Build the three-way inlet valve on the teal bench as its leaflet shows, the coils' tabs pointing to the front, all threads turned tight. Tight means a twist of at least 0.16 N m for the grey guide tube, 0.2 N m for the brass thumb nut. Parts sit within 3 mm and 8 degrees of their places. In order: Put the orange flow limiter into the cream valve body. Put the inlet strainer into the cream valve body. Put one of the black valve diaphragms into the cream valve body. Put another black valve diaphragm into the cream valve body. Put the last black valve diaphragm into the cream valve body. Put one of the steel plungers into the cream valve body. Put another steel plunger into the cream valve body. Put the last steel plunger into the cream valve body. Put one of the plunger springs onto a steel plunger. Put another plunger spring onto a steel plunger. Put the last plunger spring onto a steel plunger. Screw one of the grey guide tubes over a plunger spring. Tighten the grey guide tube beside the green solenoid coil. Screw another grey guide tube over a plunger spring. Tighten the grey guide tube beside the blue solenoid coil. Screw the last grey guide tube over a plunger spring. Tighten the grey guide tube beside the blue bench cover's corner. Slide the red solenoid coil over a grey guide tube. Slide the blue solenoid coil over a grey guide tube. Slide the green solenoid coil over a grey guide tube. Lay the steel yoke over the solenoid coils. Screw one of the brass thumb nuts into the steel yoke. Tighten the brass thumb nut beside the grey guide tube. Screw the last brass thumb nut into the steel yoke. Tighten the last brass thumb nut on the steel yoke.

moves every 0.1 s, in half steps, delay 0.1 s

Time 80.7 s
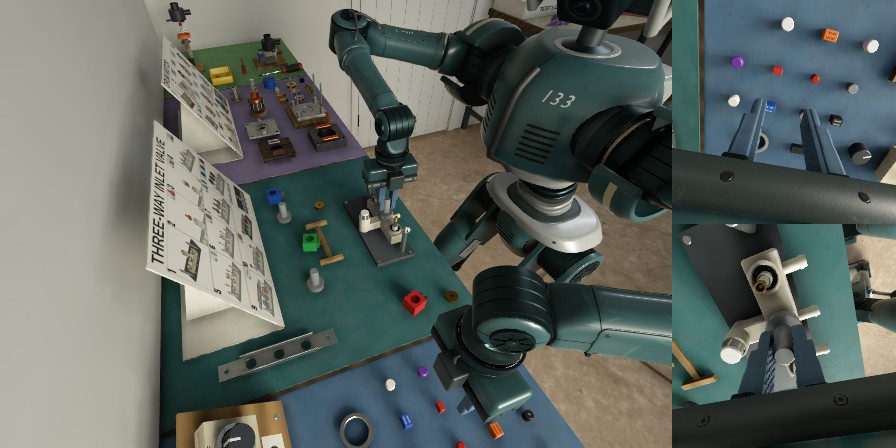C545 R522638400499600500600501503017e501564469 L532624290500600499532499405034e606559275

R500504498500616500500
R500504498500616500500
R498504498500614500500
R498504498500614500500
R498504498500614502500e501492496
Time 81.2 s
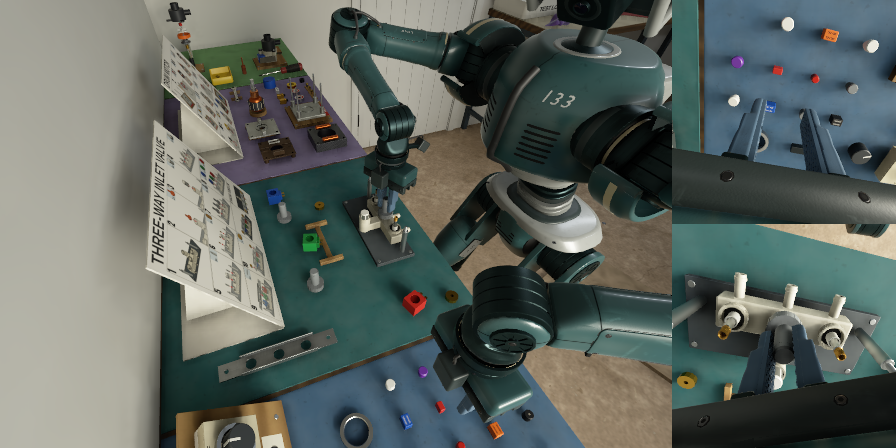C545 R522638400500600500555500417017e501563469 L532624290500600499532499405034e606559275

R498504498500614502500
R498504500500614500500
R498504500500616500500
R498504500500614500500e500496498
R498504500500614500500
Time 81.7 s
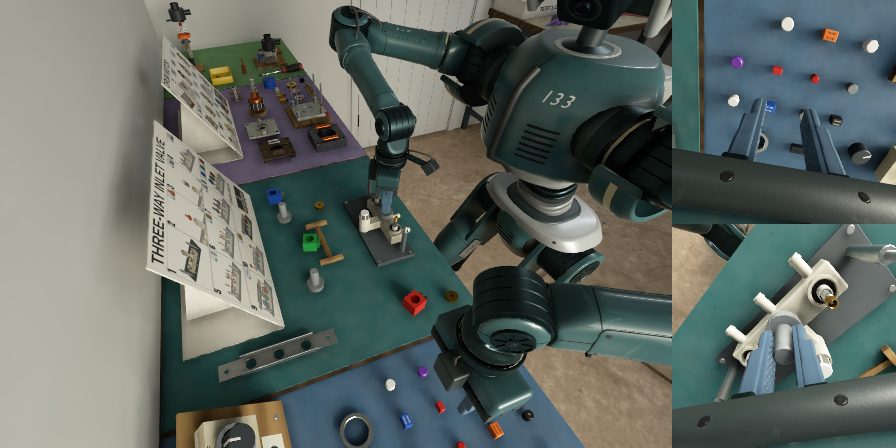C545 R522638400499600500458500409017e501562469 L532624290500600499532499405034e606559275

R498504500500600500510
R498504500500526500500
R500502500500444500500e500500500
R500500500500396500500
R500498500500386500500
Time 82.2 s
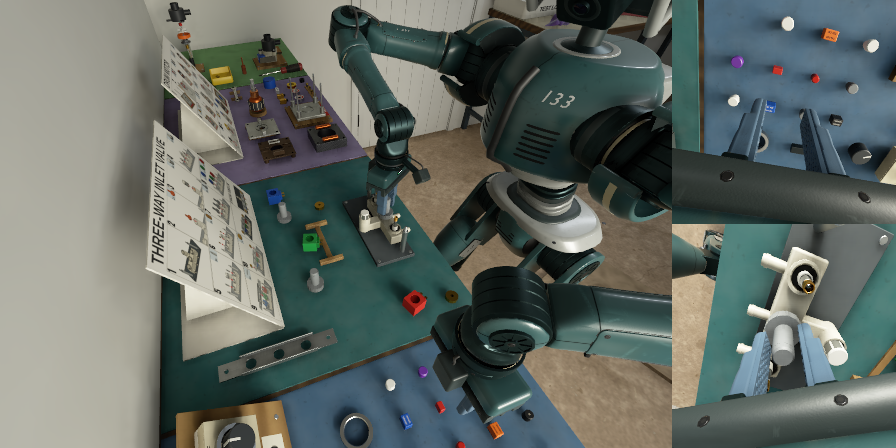C545 R522638400499600500457500410027e501562469 L532624290500600499532499405034e606559275

R500500500500386500500
R500500500500386500500e500498498
R500500500500386500500
R500498500500386500500
R500500500500388500500
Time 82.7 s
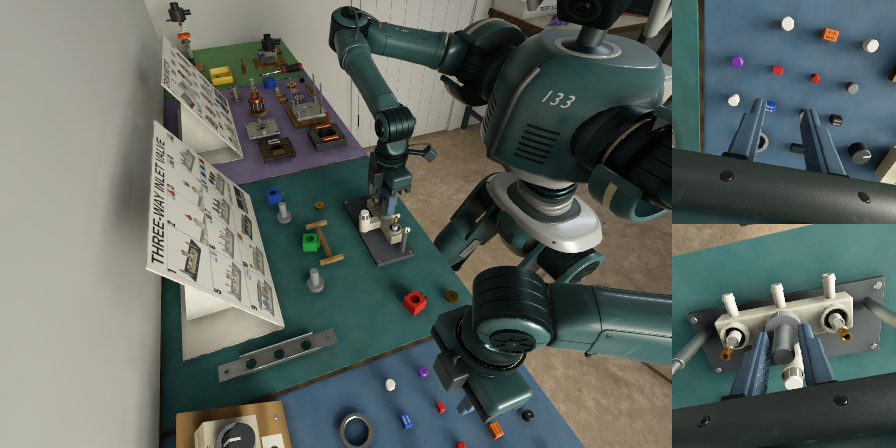C545 R522638400499600500555500416027e501563469 L532624290500600499532499405034e606559275

R500500500500388500500
R500500500500386500500e500500502
R500500500500386500500
R500500500500388500500
R500500500500388500500
